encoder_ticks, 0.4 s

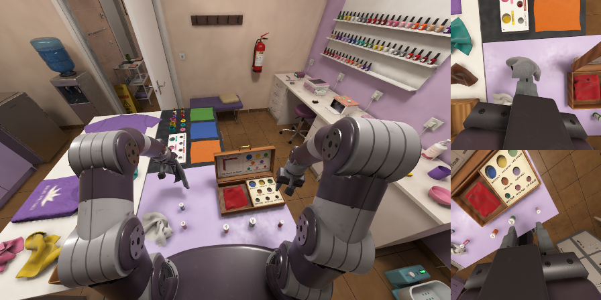R joints 18 12 7 128 -1 30 1, 354 -283 1108, 5 -2 -100, -30 -95 1, 42. L joints 6 14 31 93 0 16 -14, 537 243 1105, 43 5 -90, -12 -99 -11, 2. Torso joints 821. Base. Camera 23 -5 1699, 70 -4 -71, -6 -100 0
2249,2181,2130,3500,2042,2390,2054,42,2122,2210,2397,3111,2044,2228,1885,2,821,0,0,2048

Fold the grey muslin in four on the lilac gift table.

2249,2181,2130,3500,2042,2389,2054,42,2134,2084,2372,3177,2051,2241,1767,1,821,0,0,2048
